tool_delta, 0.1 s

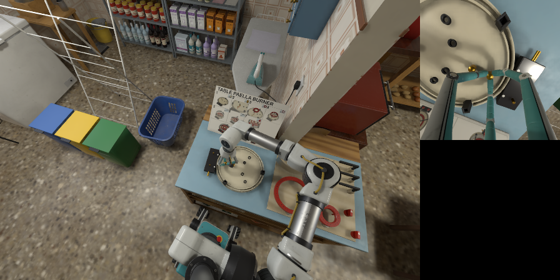R 89 948 354, 1 100 -2, -93 1 38, 11, tips 0 -12 198, 10 6 198, -10 7 199. Base. Camera 1797, 0 88 47, 100 0 0

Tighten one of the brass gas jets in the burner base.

R500500499500500512496t500517493i479491491m519484490 B500500500
